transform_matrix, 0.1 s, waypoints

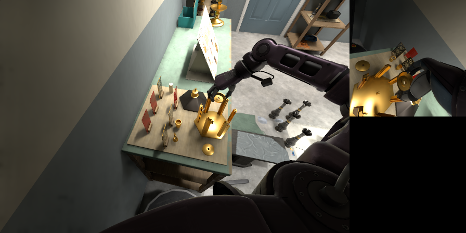R 417 -304 206, 3 0 -100, 16 99 0, 43, tips 12 10 104, 20 66 105, 5 66 105, -8 35 49, -18 35 44. Base. Head -18 56. Camera 119 -25 624, 53 -17 -83, -31 -95 0
matrix: -0.987 0.159 0.033 0.417 0.159 0.987 -0.002 -0.304 -0.033 0.004 -0.999 0.206; gripper: 0.043; thumb: 0.012 0.010 0.104; index: 0.020 0.066 0.105; middle: 0.005 0.066 0.105; ring: -0.008 0.035 0.049; little: -0.018 0.035 0.044
base: 0.000 0.000 0.000
head: -0.313 0.979

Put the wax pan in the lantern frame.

matrix: -0.979 0.202 0.015 0.406 0.202 0.979 -0.023 -0.312 -0.019 -0.020 -1.000 0.173; gripper: 0.029; thumb: 0.013 0.017 0.104; index: 0.019 0.062 0.105; middle: 0.005 0.063 0.104; ring: -0.009 0.034 0.049; little: -0.018 0.034 0.045
head: -0.311 0.979
